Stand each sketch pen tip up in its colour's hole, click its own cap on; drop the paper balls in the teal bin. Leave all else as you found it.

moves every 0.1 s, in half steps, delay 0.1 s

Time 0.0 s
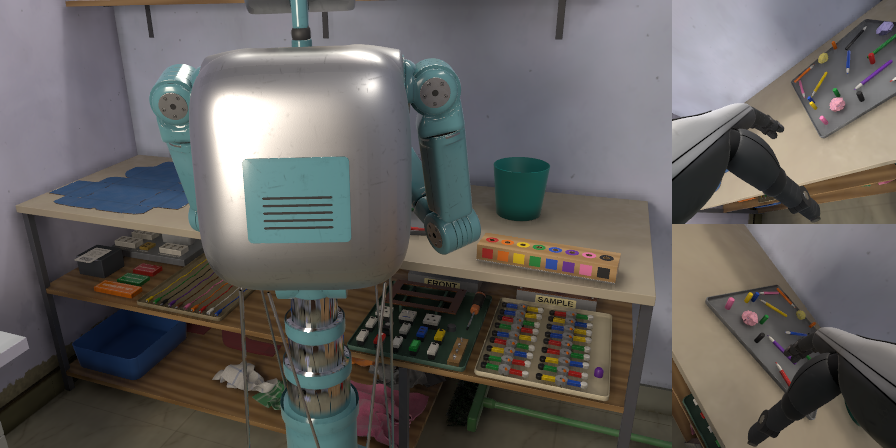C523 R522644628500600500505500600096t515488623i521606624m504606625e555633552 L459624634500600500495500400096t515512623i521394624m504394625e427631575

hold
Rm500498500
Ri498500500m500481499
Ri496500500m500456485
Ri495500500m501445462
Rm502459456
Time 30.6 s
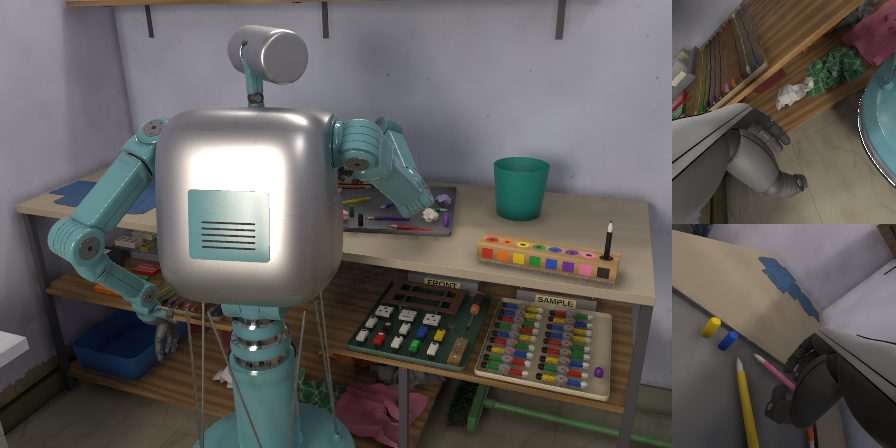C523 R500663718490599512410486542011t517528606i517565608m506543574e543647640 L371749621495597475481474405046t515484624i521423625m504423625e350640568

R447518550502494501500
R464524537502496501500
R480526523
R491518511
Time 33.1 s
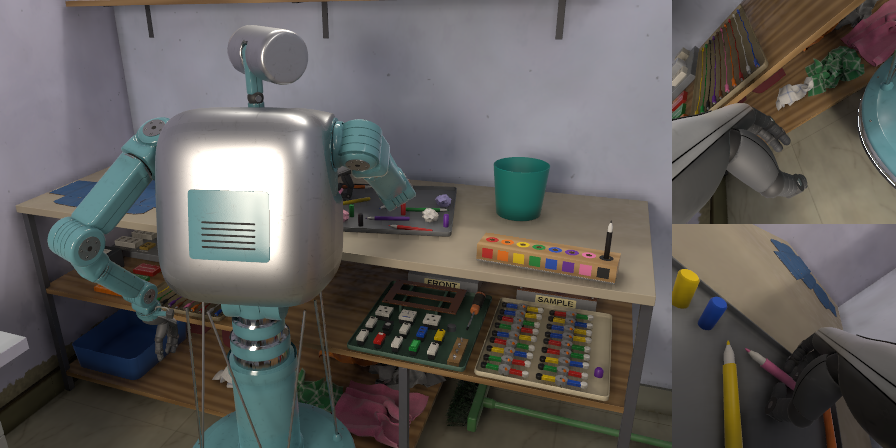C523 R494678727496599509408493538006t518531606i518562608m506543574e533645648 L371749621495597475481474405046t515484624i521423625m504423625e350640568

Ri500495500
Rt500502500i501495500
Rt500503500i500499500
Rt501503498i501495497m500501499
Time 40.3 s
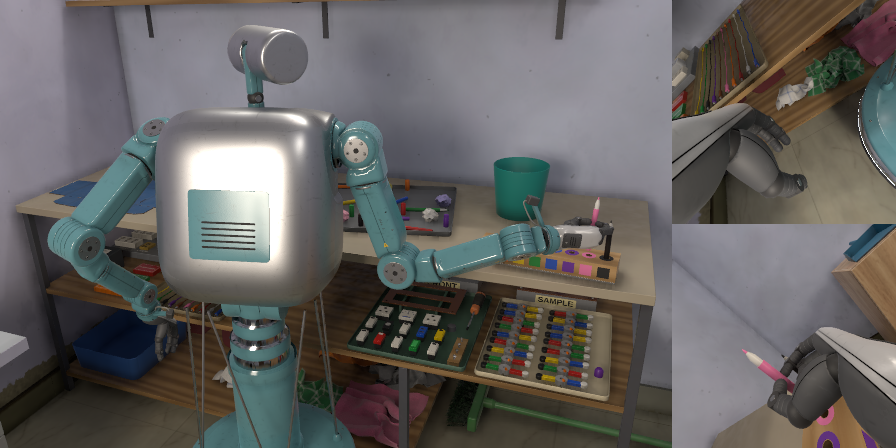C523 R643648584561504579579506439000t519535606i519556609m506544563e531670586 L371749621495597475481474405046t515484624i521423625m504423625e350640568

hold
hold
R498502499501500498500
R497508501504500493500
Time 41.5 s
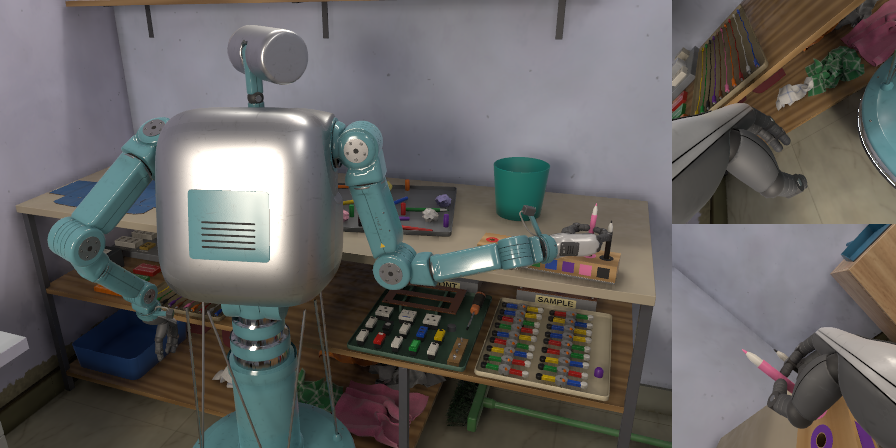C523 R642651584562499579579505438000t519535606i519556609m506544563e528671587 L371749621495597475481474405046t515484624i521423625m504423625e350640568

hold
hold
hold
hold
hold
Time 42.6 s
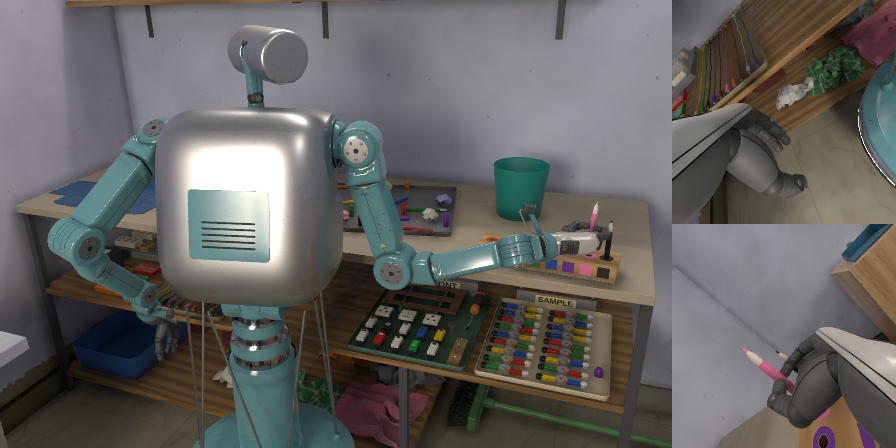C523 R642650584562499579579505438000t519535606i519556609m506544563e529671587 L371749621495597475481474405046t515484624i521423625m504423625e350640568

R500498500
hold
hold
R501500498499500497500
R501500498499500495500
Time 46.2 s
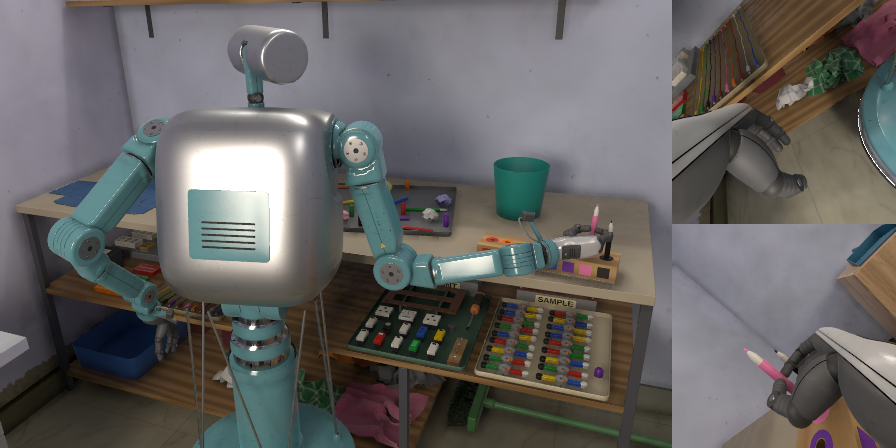C523 R643651584561495579579498438000t519535606i519556608m506544563e528671586 L371749621495597475481474405046t515484624i521423625m504423625e350640568

hold
R500502500t498512494i503485489m500501500
hold
hold
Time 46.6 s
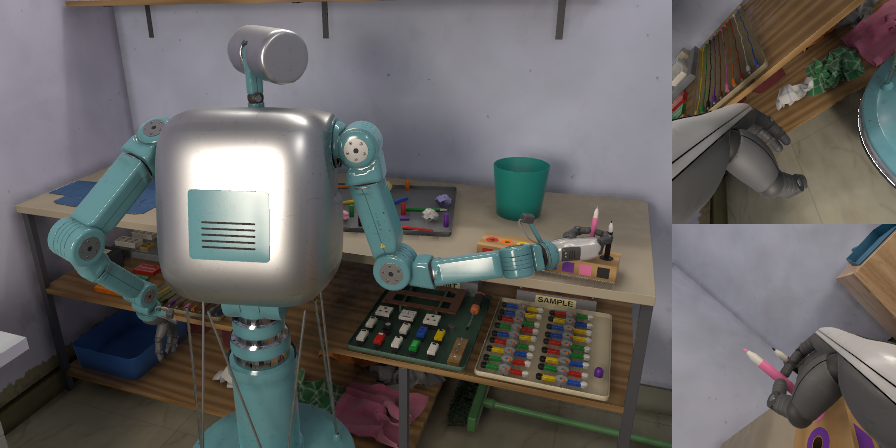C523 R643652584561495579579498438000t519535606i519556608m506545563e528671586 L371749621495597475481474405046t515484624i521423625m504423625e350640568

R500506500
R500514500
R500518500
R500518500t500509496i502489492
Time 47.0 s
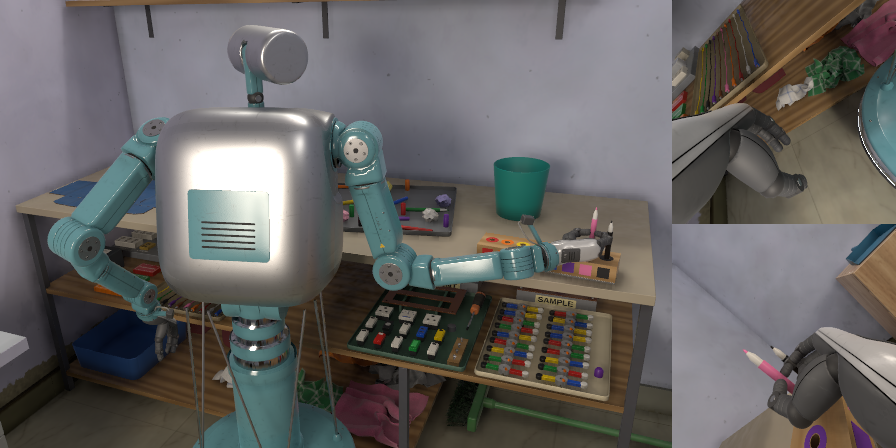C523 R643654584561495579579498438000t519535606i519556608m506545563e528671586 L371749621495597475481474405046t515484624i521423625m504423625e350640568

R500514500t500503499i501496498
R501510498t500499500i500501500
R501506498t500499500
Rt500498500i500502500
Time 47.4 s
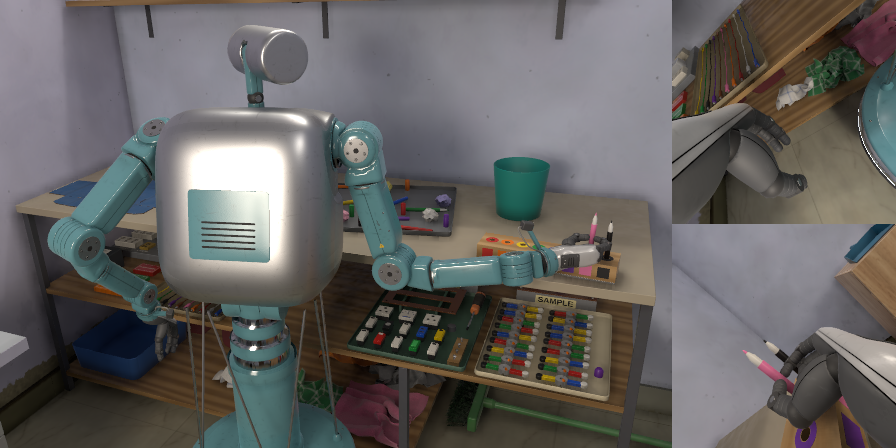C523 R643657584561495579579498438002t519534607i519556608m506545563e528671586 L371749621495597475481474405046t515484624i521423625m504423625e350640568

Rt500497501i500503500
Rt500496501i500504500
Rt500498500m500500501
Rt499501499i499503500m500499503
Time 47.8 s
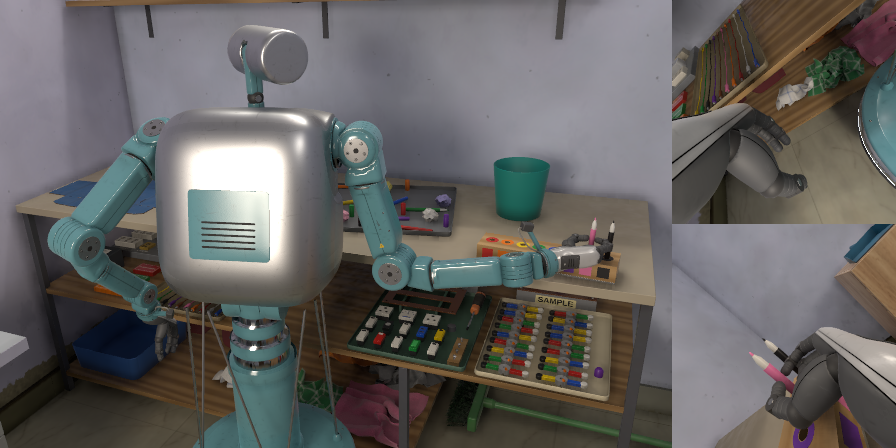C523 R643657584561495579579498438006t519531607i519559608m506545563e528671586 L371749621495597475481474405046t515484624i521423625m504423625e350640568

Ri499503500
Ri499503500
Rt500501500
Ri500503501
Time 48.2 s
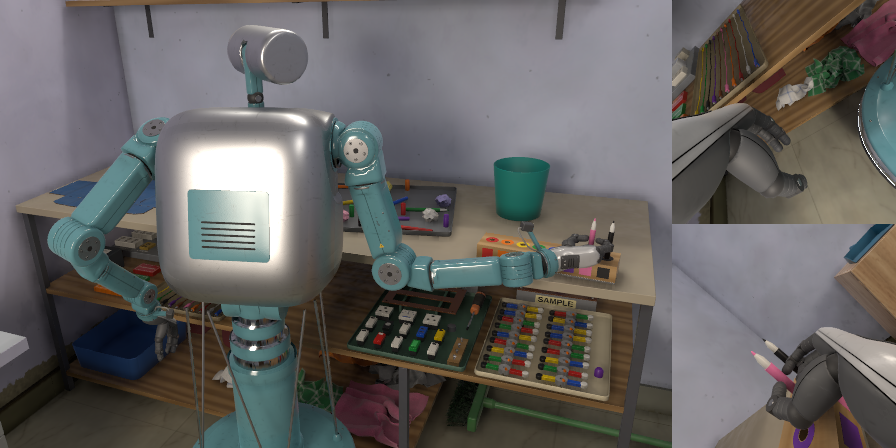C523 R643657584562495579579498438006t518532606i518561607m506544566e528671586 L371749621495597475481474405046t515484624i521423625m504423625e350640568

hold
R498498499t500497500i500505501m500500502
R488490486t500496500i499506500m500499505
R475478471m500500506
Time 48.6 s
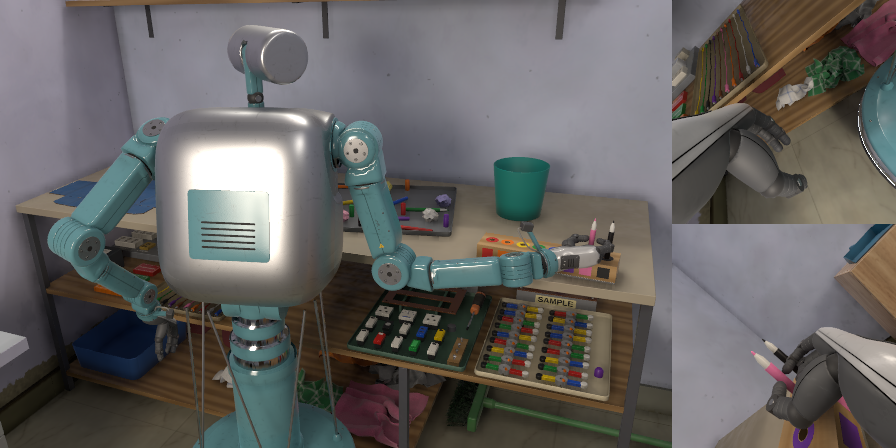C523 R643657584562495579579498438008t518532606i518564608m506544566e527671586 L371749621495597475481474405046t515484624i521423625m504423625e350640568

R469452474t499498500i499500500m500500505
R468428491i500498500m500500503
R469418509m500500502e491502504
R468422523
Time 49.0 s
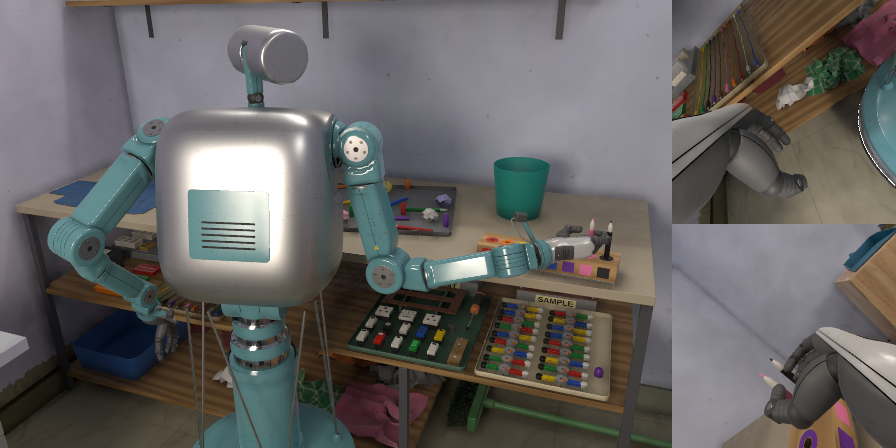C523 R637647580562495579579498438012t517528606i517567608m506544573e524672582 L371749621495597475481475405046t515484624i521423625m504423625e350640568

R473432526i500499500m500500501
R480444523
R487466513
hold
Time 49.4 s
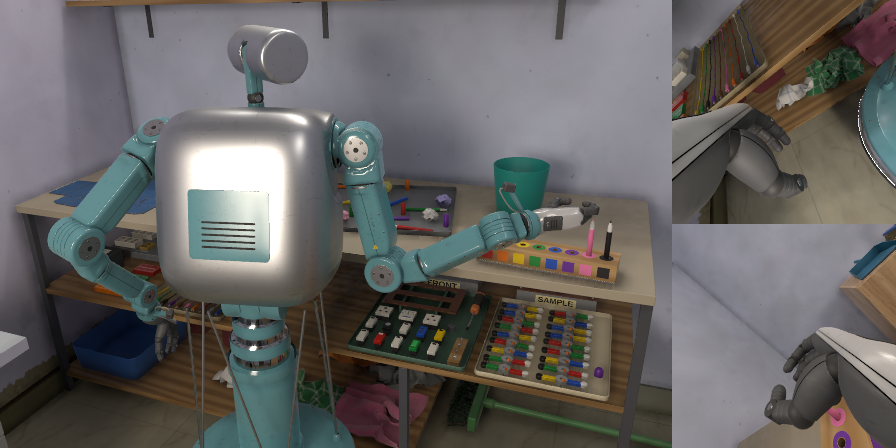C523 R631632584562495579579498438012t517528606i518566608m506544574e524672585 L371749621495597475481474405046t515484624i521423625m504423625e350640568

hold
hold
hold
B500503499
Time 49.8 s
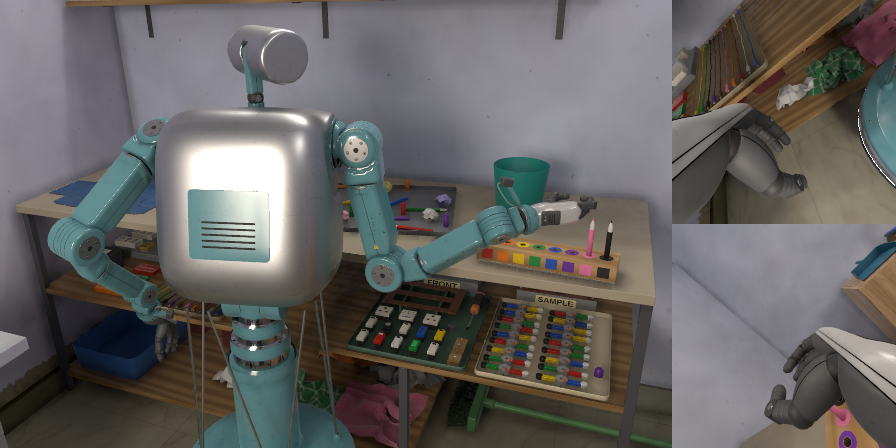C523 R631631585561495579579498438012t517528606i518566608m506544574e524672586 L371749621495597475481474405046t515484624i521423625m504423625e350640568

B501511494
B503524486
B505538479
B506548474
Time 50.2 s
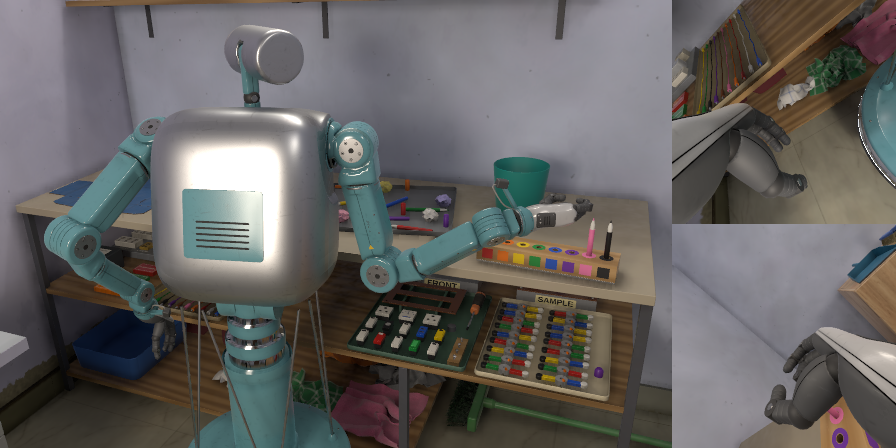C523 R626631582563495577578499437012t517528606i518566608m506544574e519672586 L367749624495597475479475406046t515484624i521423625m504423625e345640572

B507555471
B508559469
B508559468
B508555469
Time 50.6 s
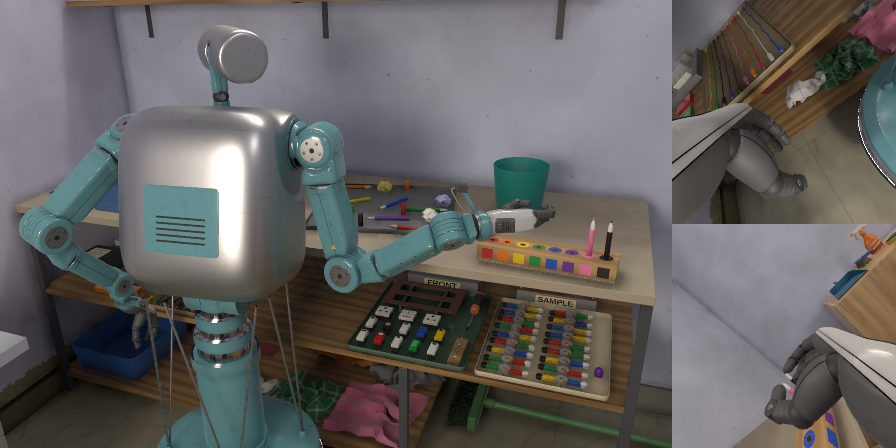C523 R603631575570495572572498430012t517528606i518566608m506544574e497672587 L348749639492597476471474408046t515484624i521423625m504423625e322640589

B507549473
B505540478
B504529484
B502516491
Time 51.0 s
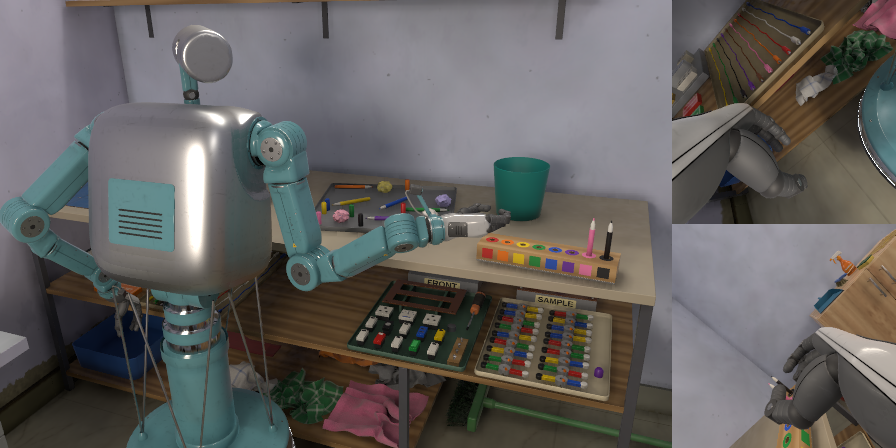C523 R580631569575495565565498424012t517528606i518566608m506544574e476672590 L333749655491597476463474411046t515484624i521423625m504423625e302640607

hold
hold
hold
hold
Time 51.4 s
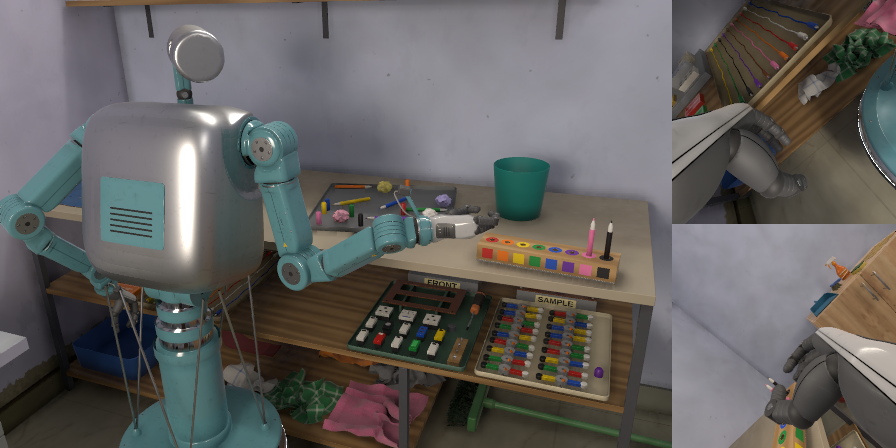C523 R577631568577495564564498423012t517528606i518566608m506544574e472672591 L330749658490597476462474411046t515484624i521423625m504423625e298640611

hold
hold
R499504515497494503500
R498508531493486508500
